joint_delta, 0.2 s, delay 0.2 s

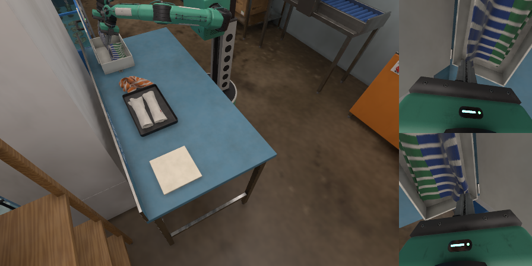R joints 102 42 -99 82 -98 70 -48, 771 -288 173, 44 0 -90, 90 0 44, 2. L joints 108 -1 -111 61 94 -67 -28, 768 -71 175, 44 -1 -90, -90 0 -44, 3. Torso joints 536. Base. Camera 865 1416 967, -28 -53 -80, -88 48 -1

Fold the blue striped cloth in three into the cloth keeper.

R465484493470452436507498 L468485476467453549514503 B500500500
